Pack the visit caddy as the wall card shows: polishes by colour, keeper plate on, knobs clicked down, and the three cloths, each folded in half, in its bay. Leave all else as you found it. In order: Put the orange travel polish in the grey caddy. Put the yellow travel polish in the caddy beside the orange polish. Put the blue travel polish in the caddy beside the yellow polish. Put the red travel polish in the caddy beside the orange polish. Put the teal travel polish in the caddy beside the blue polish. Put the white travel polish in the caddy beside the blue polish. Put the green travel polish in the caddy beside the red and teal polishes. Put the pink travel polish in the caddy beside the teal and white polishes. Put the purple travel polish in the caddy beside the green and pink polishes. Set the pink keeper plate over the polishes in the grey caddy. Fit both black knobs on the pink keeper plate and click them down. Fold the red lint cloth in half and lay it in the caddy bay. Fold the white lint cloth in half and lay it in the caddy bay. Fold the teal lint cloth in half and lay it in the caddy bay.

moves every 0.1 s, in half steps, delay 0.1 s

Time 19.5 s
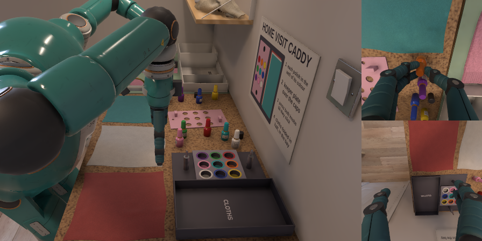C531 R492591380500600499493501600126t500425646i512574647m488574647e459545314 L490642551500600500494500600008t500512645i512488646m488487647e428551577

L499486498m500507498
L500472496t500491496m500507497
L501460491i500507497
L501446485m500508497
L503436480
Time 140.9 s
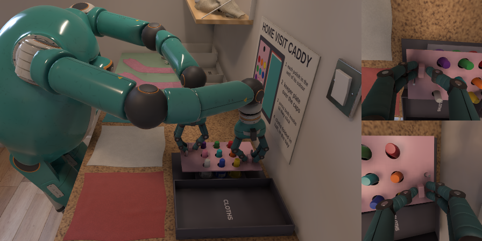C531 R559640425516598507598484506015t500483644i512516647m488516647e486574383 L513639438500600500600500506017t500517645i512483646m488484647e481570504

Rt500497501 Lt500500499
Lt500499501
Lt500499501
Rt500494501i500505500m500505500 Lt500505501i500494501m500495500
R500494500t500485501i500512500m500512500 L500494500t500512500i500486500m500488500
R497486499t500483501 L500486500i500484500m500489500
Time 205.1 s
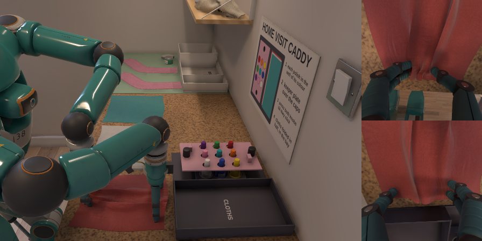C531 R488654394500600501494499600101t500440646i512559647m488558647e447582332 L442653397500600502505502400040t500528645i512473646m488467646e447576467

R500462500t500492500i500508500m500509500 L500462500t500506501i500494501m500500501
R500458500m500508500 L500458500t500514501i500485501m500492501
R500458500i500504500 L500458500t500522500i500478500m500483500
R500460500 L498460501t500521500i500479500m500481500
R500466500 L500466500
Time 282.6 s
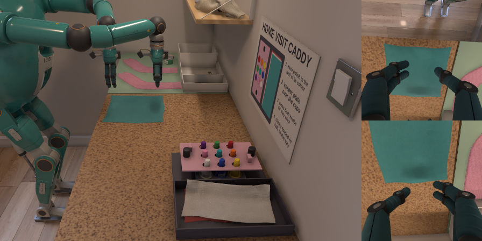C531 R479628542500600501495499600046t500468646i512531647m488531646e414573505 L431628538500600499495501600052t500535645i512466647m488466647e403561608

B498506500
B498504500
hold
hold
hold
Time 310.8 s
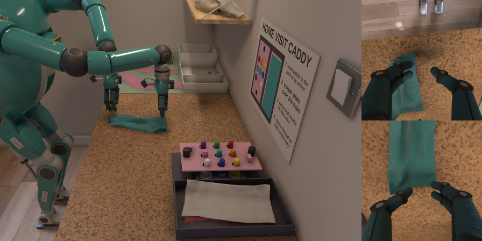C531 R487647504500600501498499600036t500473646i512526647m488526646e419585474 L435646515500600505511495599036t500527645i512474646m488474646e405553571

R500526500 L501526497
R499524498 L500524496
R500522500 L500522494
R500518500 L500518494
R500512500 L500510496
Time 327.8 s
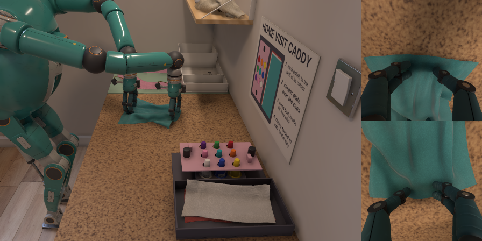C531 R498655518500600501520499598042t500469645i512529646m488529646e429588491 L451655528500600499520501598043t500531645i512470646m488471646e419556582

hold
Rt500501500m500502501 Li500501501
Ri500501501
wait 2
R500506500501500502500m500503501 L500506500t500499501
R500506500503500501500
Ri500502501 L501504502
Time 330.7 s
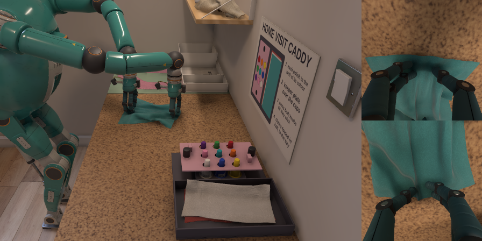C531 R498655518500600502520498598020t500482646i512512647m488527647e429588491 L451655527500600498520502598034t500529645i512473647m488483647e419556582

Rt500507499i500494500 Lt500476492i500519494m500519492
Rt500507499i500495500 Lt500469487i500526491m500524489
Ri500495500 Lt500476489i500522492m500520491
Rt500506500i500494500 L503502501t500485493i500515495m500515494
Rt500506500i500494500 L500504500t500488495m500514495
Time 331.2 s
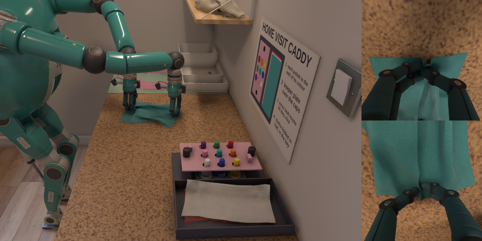C531 R499655518500600502520498598009t500488646i512505647m488525646e429588491 L451655528500600499520501598000t500506638i512493641m488501641e419556582

Rt500506499 L500506500t500487494i500512496m500514494
Rt500507499 Lt500486493i500513495m500515493
R499508498t500507499i500498499 Lt500485492
Rt500502499i500497499 Lt500484492i500513494m500515492
Rt500513493i500487494m500490498 Li500514493m500516492
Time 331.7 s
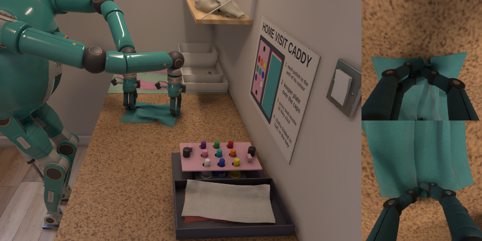C531 R499655518500600502520498598005t500492647i512505648m488525646e429588491 L451655527500600499520501598000t500506640i512494643m488502642e419556582

Rt500524485i500478488m500481494 Lt500483491
Rt500531479i500472484m500476491
Rt500528481 Li500515493m500517491
R499508496m500489496
Lt500482490
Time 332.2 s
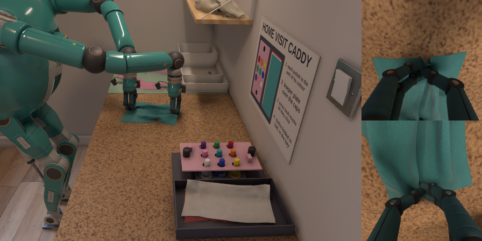C531 R499655519501600503520497598000t500499643i512503647m488511642e429588491 L451655527500600499520501598000t500506640i512495644m488503643e419556582

R499508496 Li500515492
Lm500517490
R499506496 Lt500481489i500516492
R499502496 L501506502
R499498496 L501500502
R499492498 L501494502m500518490
R500486500 L499490503i500516491
R502482499 L498486501t500481489
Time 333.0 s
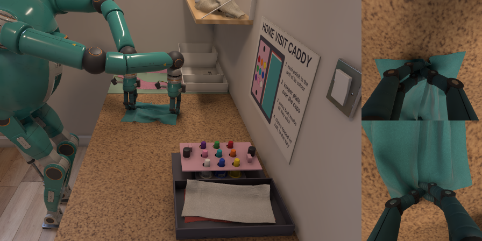C531 R498654518500600502520498598000t500499643i512503647m488511643e429588490 L452654528500600499520501598000t500506641i512495644m488505643e419555583

R500484500m500489495 L497484499
R500486500 L499484498t500480488m500517490
R500488500 L500486500i500517491
R500490500 L500490500
R500492500 L500494500
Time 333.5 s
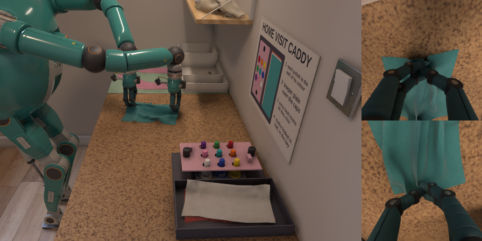C531 R499649518500600502520498598000t500499643i512503647m488511642e430586489 L451650528500600499520501598000t500506641i512495644m488505643e419552583

hold
hold
hold
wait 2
R498504501
hold
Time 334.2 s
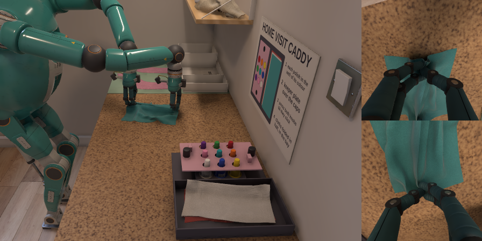C531 R498649518500600502520498598000t500499643i512503647m488511642e430586489 L451649528500600499520501598000t500506641i512495644m488505643e419552583

hold
hold
R500494500 L498494501
R500488500 L498488501
R500482500 L500484500
R500480500 L500482500
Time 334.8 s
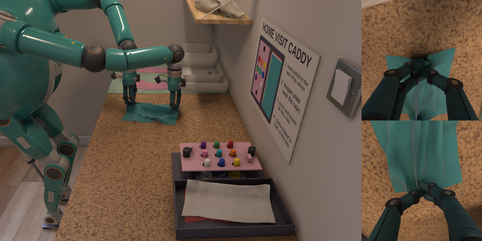C531 R498647518500600502520498598000t500499643i512503647m488511642e430585488 L451647528500600499520501598000t500506641i512495644m488505643e419550584

R502476499 L500478500
R500474500 L498476501
R499474498 L497476499
R499476498 L499476498
R500478500 L500478500
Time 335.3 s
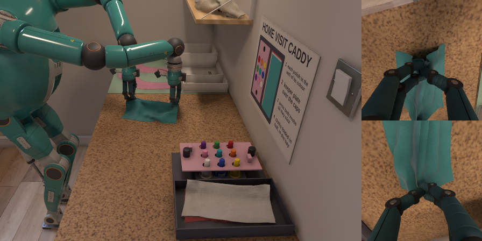C531 R498640518500600502520498598000t500499643i512503647m488511642e430582487 L451641528500600499520501598000t500506641i512495644m488505643e418546585

R500478500 L498480501
R500480500 L498482501
R500484500 L500486500
hold
hold
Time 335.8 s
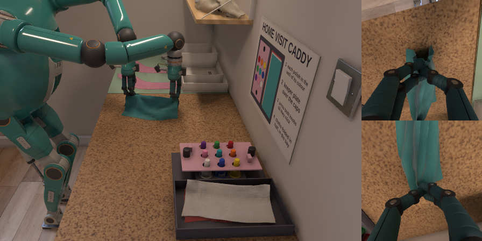C531 R498635518500600502520498598000t500499643i512503647m488511642e430580486 L451637528500600499520501598000t500506641i512495644m488505643e418543585

hold
hold
hold
hold
hold
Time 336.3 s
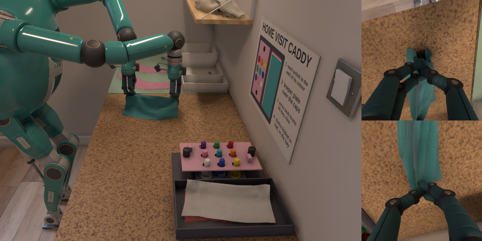C531 R498635518500600502520498598000t500499643i512503647m488511642e430581486 L451637528500600499520501598000t500506641i512495644m488505643e418543585

hold
R501504504 L498504494
R500508506 L498508488
R501510508 L499510485
R501512508 L499512485
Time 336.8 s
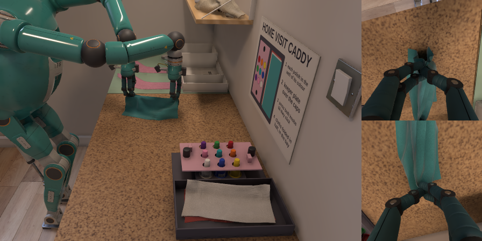C531 R498637519500600502520498598000t500499643i512503647m488511642e431581487 L451638525499600499520501598000t500506641i512495644m488505643e418545583

R502514510 L499514485
R501516513 L498516488
R501518515 L500516494
R501518515 L500518500
R501518515 L501520508
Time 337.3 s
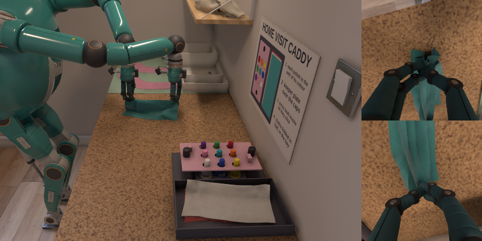C531 R499641523500600502520498598000t500499643i512502647m488511642e431582491 L451642523499600499520501598000t500506641i512495644m488506643e417549581

R503518514 L503518514
R503518514 L503518520
R502518516 L505518524
R503518514 L505516524
R503518514 L502514523
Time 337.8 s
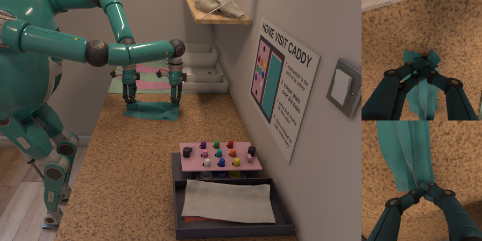C531 R499646527500600502520498598000t500499643i512502647m488511642e431584497 L452648529499600499520501598000t500506641i512495644m488506643e419550584

R502516512 L502514521
R502514512 L503514520
R502514510 L503512520
R502514510 L503512518
R502512510 L501512515
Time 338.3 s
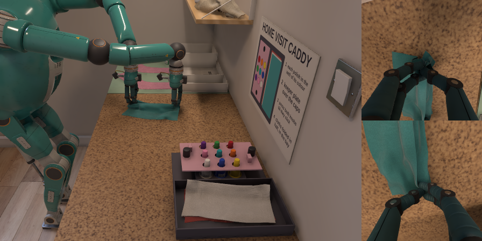C531 R500651530500600502520498598000t500499643i512502647m488511642e430584502 L452651534499600499520501598000t500506641i512495644m488506643e421550588

R501510508 L501510515
R501508508 L501508513
R500508506 L500508511
hold
hold
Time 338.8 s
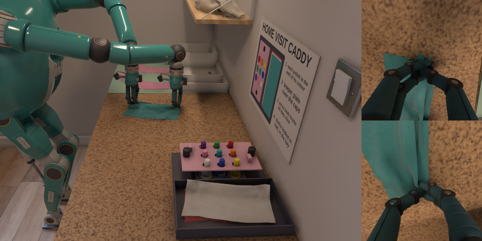C531 R500652531500600502520498598000t500499643i512502647m488511642e430584506 L452653537499600499520501598000t500506641i512495644m488505643e421551590

hold
Rt500524484i500475485m500489496 Lt500480488
Rt500514490i500484490m500494498 Lt500488494i500509495m500507495
Rt500494499i500504497m500503502 Lt500504501i500494500m500488501
Rt500480502i500518499m500510504 Lt500516504i500484502m500480502
Rt500477503i500521500m500512504 Lt500519504i500483502m500474503
Rt500476504i500521501 Lt500517504i500486502
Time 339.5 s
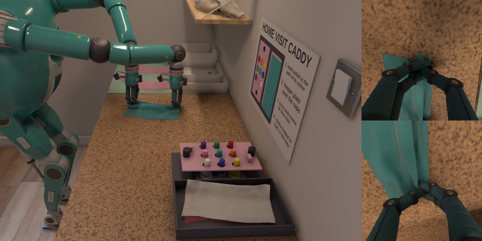C531 R500652531500600502520498598015t500485644i512515646m488518646e430584506 L452653537499600499520501598013t500517644i512484646m488490645e421551590

Rt500491502i500509501m500504501 Lt500509502i500494501
Rt500499500i500502500 Lt500505501
Ri500498500
Rt500502500
Lt500499500i500501500
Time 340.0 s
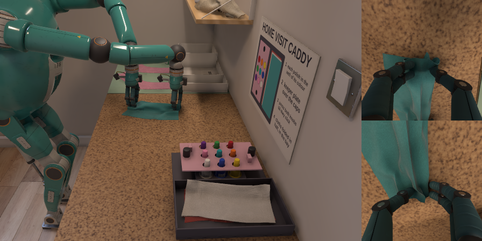C531 R500652531500600502520498598028t500477645i512522646m488523647e430584506 L452653537499600499520501598031t500526646i512477647m488478646e421551590

Lt500494499i500504499m500503500
R500498500 L500498500t500489497i500507498m500507498
R500496500 L500496500t500488496i500509497m500509498
R500494500 L500492500t500493498i500506499m500506499
R500488500 L500488500t500498500i500502500m500502500
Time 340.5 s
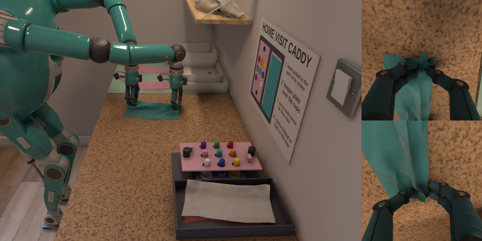C531 R500651531500600502520498598028t500477646i512522646m488523647e430584505 L452652537499600499520501598011t500514643i512486645m488486645e421550590

R500484500 L500484500t500502502
R498478501 L501480502t500509503i500492502m500492502
R498476501 L501476502
R496474501 L501472502
R495474504 L500474504
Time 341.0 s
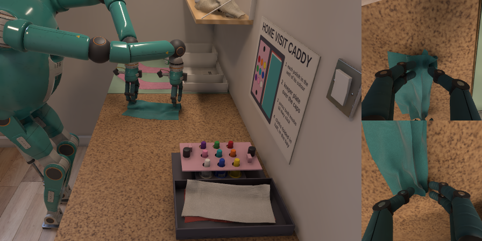C531 R500646532500600502520498598028t500477646i512522646m488523647e431582502 L452646537500600499520501598026t500522646i512479646m488479647e421546591

R495474504 L500474506
R494476507 L498474507
R492478512 L498476511
R489480515 L498478516
R488480520 L497480520
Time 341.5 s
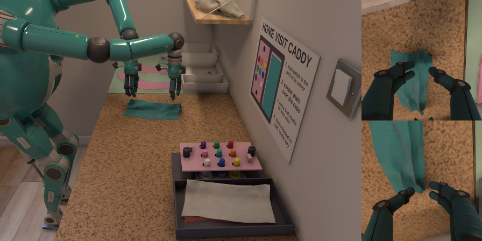C531 R497639534500600502520498598028t500477646i512522646m488523647e431581499 L452639540500600499520501598028t500523646i512478647m488478647e420540594

R484482521 L496482523
R484484525e502494493 L495484526
R484488525e501494497 L494484528
R484490525 L494488528
R484490525 L495490526
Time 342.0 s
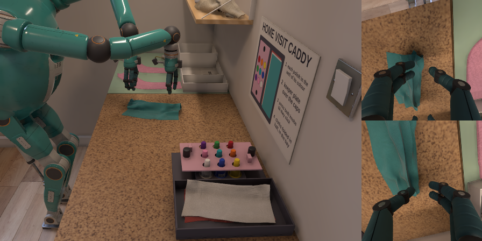C531 R494635540500600502520498598028t500477646i512522646m488523647e431581498 L450635547500600499520501598028t500523646i512478647m488478647e420534601

R484496521 L496496523
R489496517 L499496520
R495498508 L498498511
hold
R500500500
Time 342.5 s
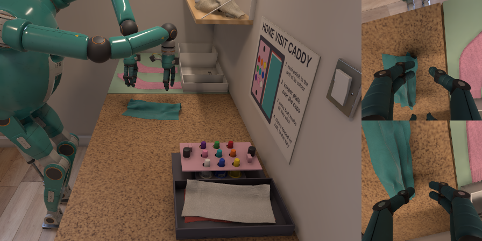C531 R491634544500600502520498598028t500477646i512522646m488523647e431581499 L450634551500600499520501598028t500523646i512478647m488478647e419532604

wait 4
R501498502
hold
hold
hold
B500498500
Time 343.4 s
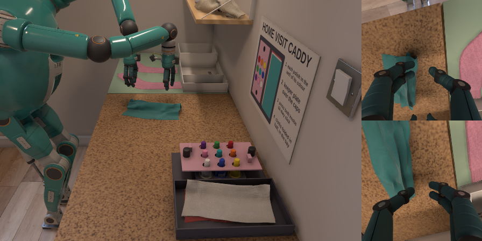C531 R491634544500600502520498598028t500477646i512522646m488523647e431581499 L450634551499600499520501598028t500523646i512478647m488478647e419532604

B500494500
B500487500
B500480500
B500474500
B500469501
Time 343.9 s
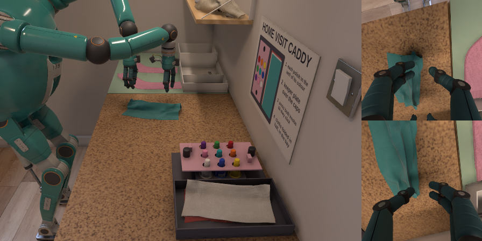C531 R492634537500600502520498598028t500477646i512522646m488523647e432581491 L450634543499600499520501598028t500523646i512478647m488478647e420532596

B500467501
B500466501
B500467500
R500500500 B500468500
B500472500
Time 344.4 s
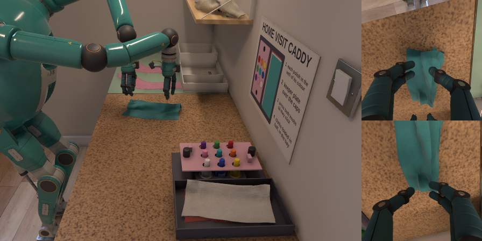C531 R493634519500600502520498598028t500477646i512522646m488523647e433581473 L451634525499600499520501598028t500523646i512478647m488478647e421532578

B500477501
B500483500
B500490500
hold
hold
